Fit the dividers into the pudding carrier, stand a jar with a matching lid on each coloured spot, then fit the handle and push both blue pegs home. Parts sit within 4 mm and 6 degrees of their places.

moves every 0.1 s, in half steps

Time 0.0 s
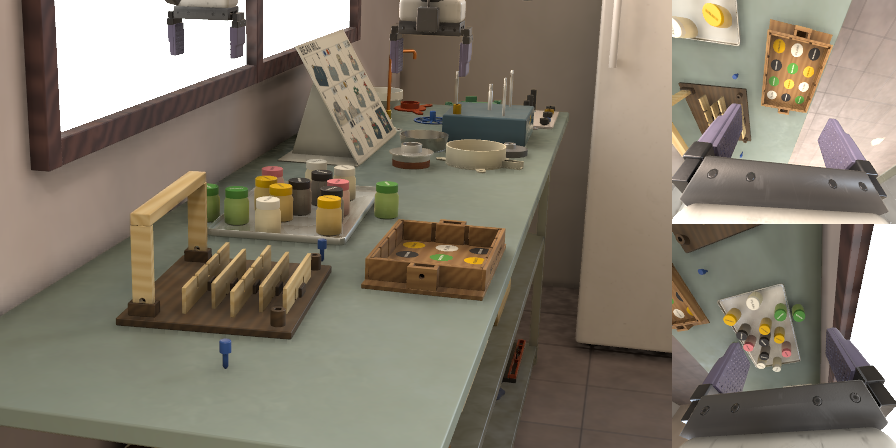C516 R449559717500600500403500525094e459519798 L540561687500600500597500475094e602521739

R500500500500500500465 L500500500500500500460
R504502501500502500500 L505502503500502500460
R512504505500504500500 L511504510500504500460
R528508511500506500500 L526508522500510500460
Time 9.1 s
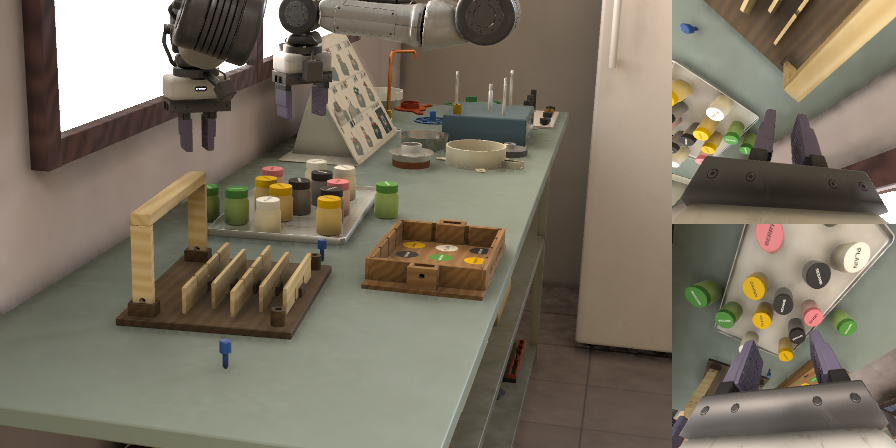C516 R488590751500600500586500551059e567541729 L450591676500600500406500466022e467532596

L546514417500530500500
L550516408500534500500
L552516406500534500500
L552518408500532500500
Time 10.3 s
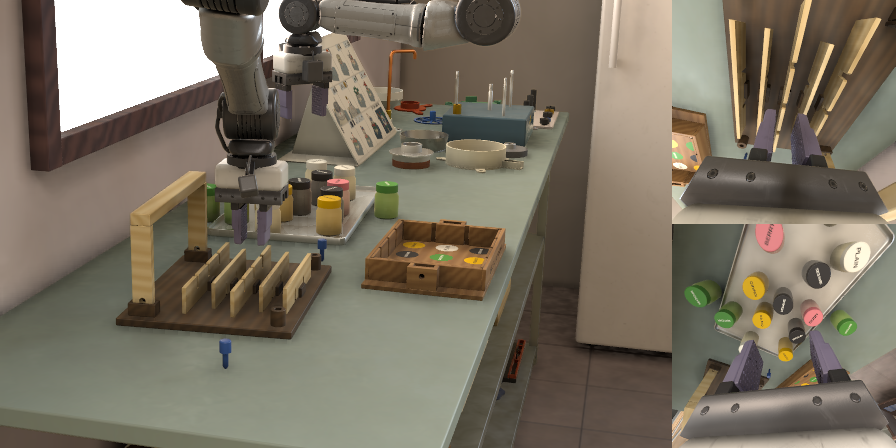C516 R488590751500600500586500551059e567541729 L474617634500600501401500516022e472517572

L500534500
L500516500
hold
hold
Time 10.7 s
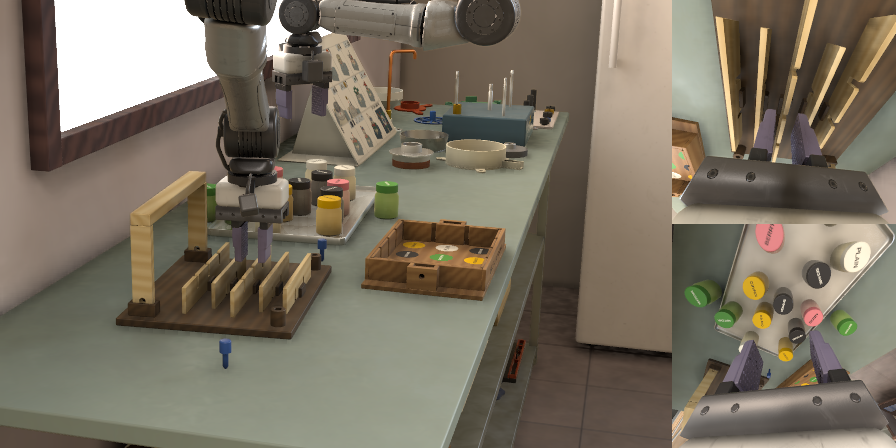C516 R488590751500600500586500551059e567541729 L474621634500600500401500517022e473519575

hold
hold
L500510500
L500520500
L500530500
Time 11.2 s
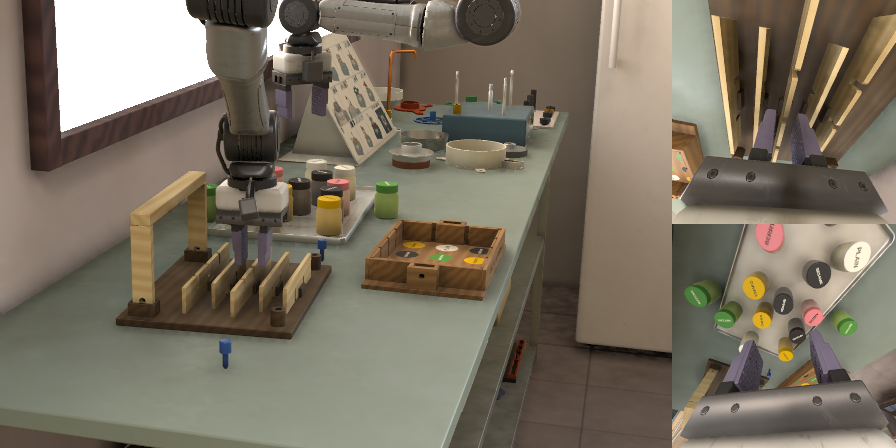C516 R488590751500600500586500551059e567541729 L474623635500600500401500516022e473520576

L500534500
L500526500
L500516500
hold
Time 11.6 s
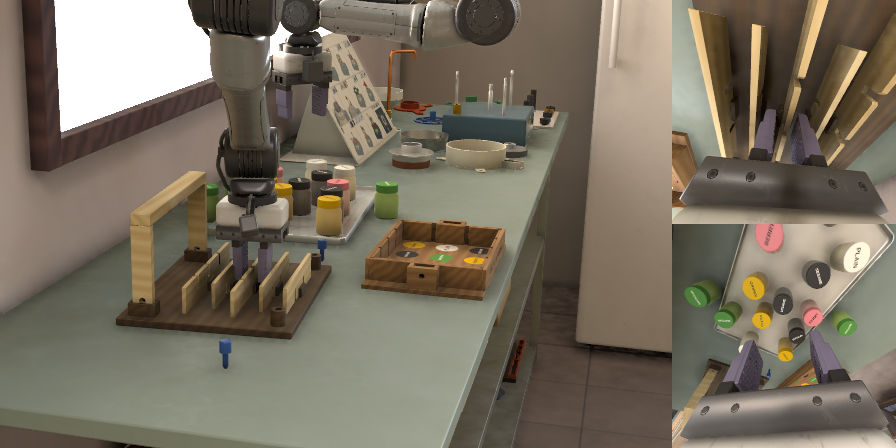C516 R488590751500600501586500551059e567541729 L474629635500600500401500516022e474523579

L500502500
hold
L500500500498500501478
hold
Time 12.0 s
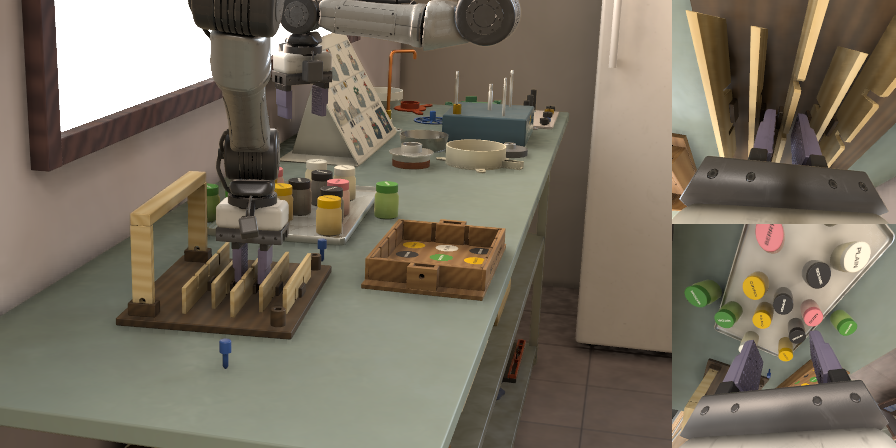C516 R488590751500600500586500551059e567541729 L474629634500600500401500517022e474523579

hold
hold
hold
hold
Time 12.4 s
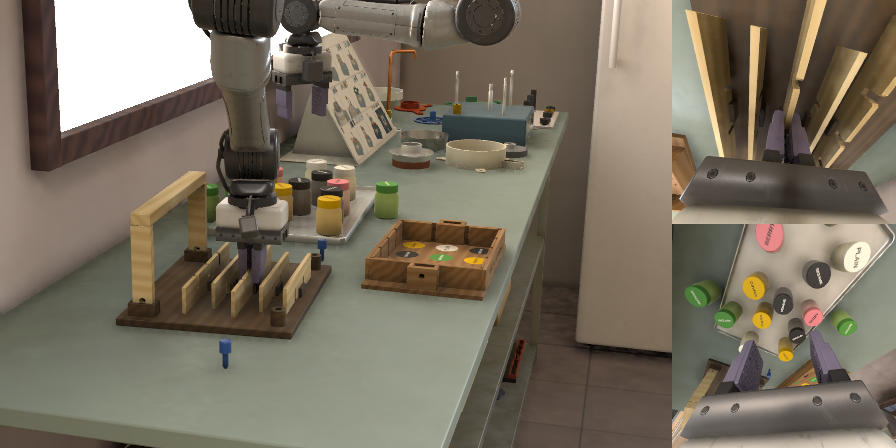C516 R488590751500600500586500551059e567541729 L474629634500600500401500516005e474523579

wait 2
L500494500
L500484500
L500468500
L499450498
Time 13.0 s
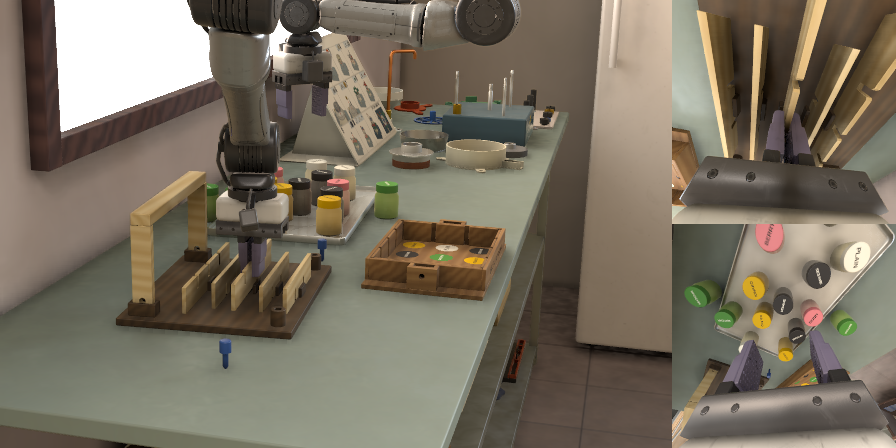C516 R488590751500600500586500551059e567541729 L474626635500600500401500516005e474522577

L507442502
L519446508
L539462521500502500500
L562484531
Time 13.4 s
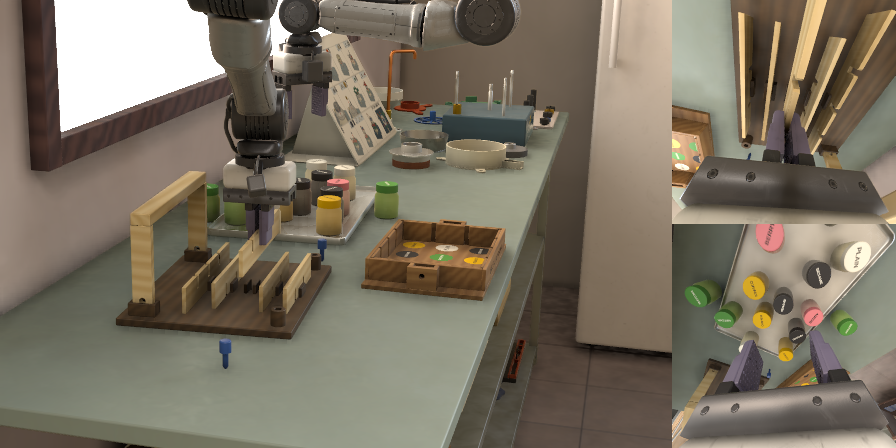C516 R488590750500600500586500551059e567541729 L478615636500600500401500517005e474518573

L581498541500502500500
L593502546498504501500
L595502547498504501500
L593500548
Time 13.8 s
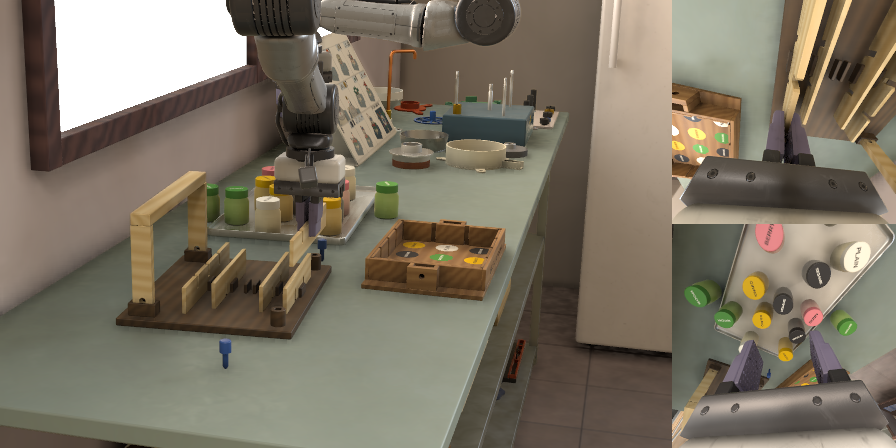C516 R488590751500600500586500551059e567541729 L497615646500600499402500519005e487524579

L595500547500504500500
L595502547498504501500
L595500547498504501500
L595500547
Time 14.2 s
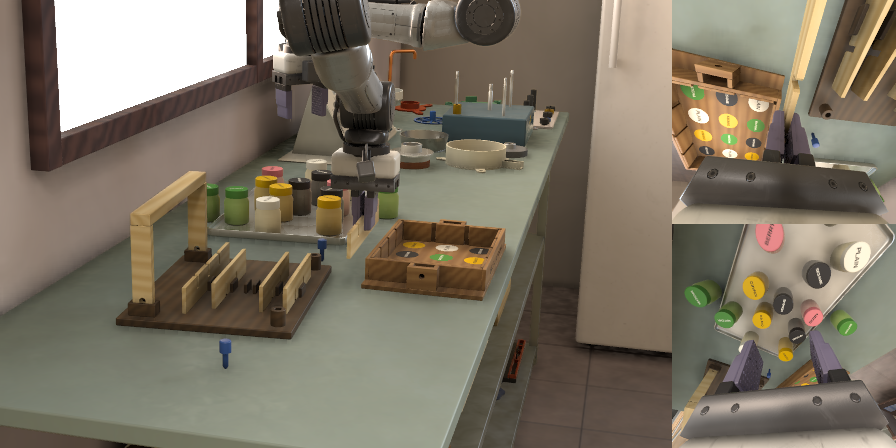C516 R488590751500600501586500551059e567541729 L517615657499600498402500522005e501529588

L593500546498504501500e556516549
L595500547
L591500546498504501500
L592500544
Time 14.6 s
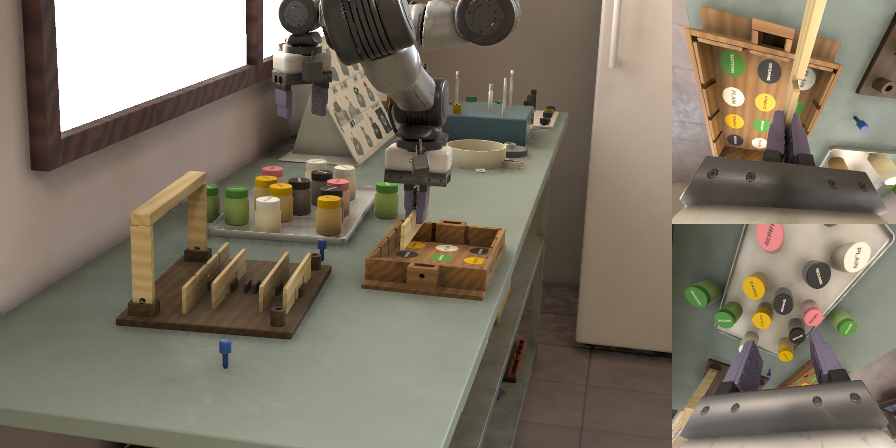C516 R488590751500600501586500551059e567541729 L537615667499600497403500524005e514532599

L579504539499502498500
L562510531499502498500
L538514519500502500500
L519518508
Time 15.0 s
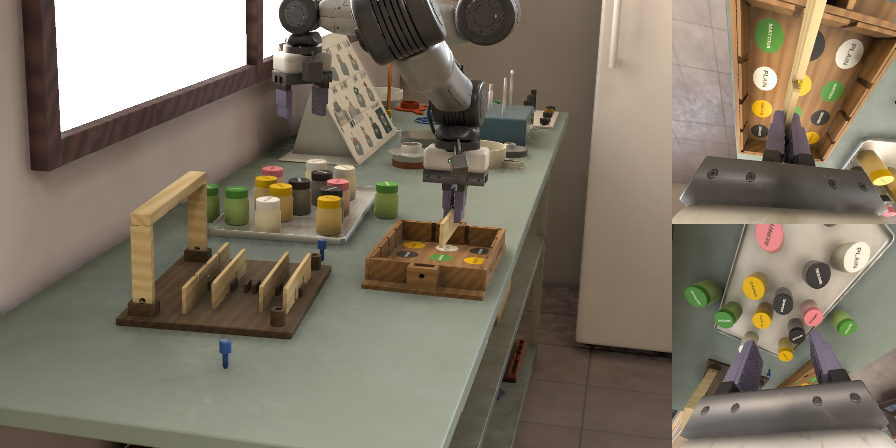C516 R488590751500600501586500551059e567541729 L551617674499600496403500526005e522533609

L504516501
L500510500
L500502500
hold
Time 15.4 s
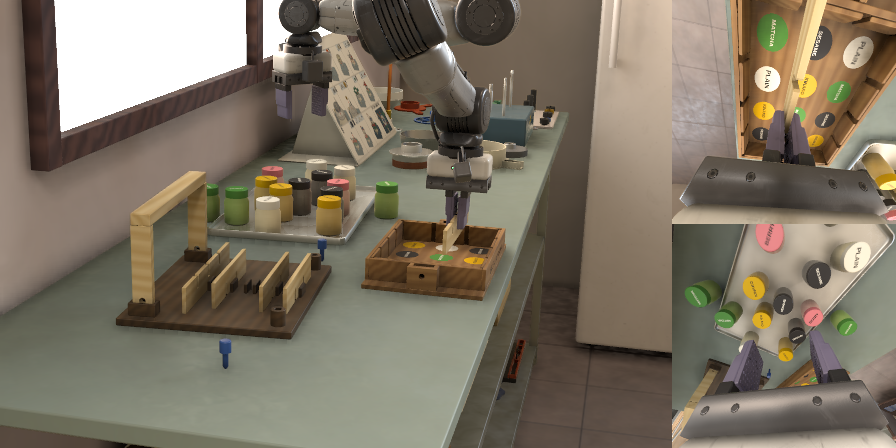C516 R488590751500600500586500551059e567541729 L551619674499600496403500526005e523533611

hold
hold
L500500500
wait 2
L500502500
L502506501
L502508501498500501500
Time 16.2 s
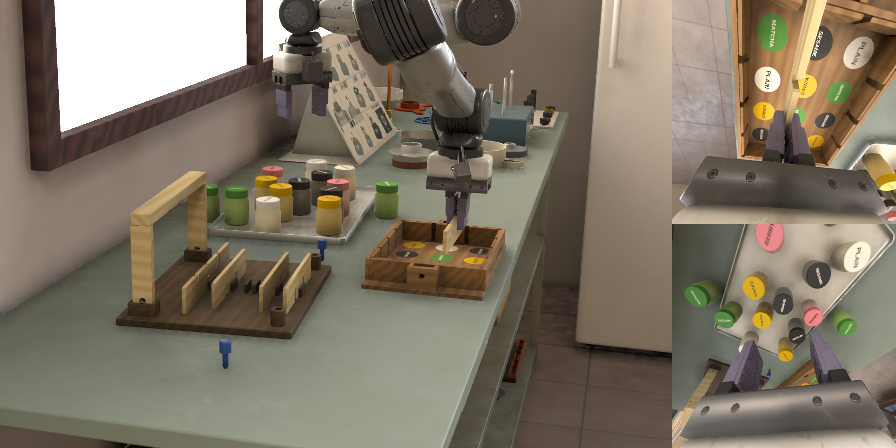C516 R488590751500600500586500551059e567541729 L551619674499600496403500526005e523533611

L502510499
L501510502
L501510504
L501510504
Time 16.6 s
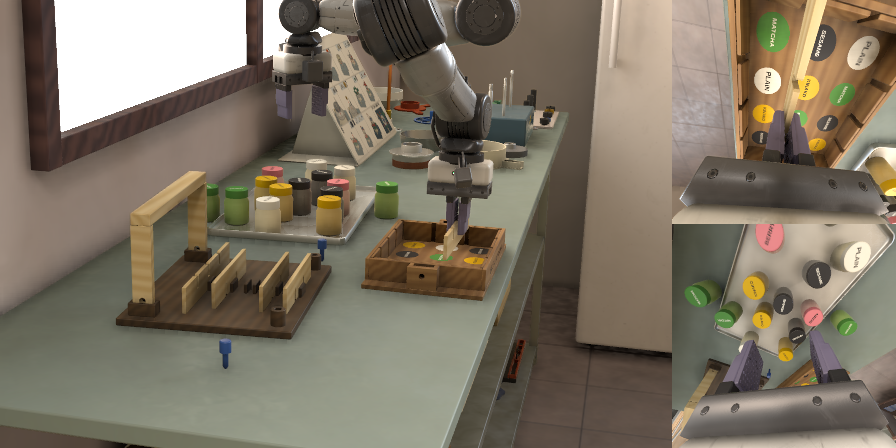C516 R488590751500600500586500551059e567541729 L552622674499600495403500526005e523533613

L501510502502500499500
L498512501
L498512501506500498500
L499510498508500498500
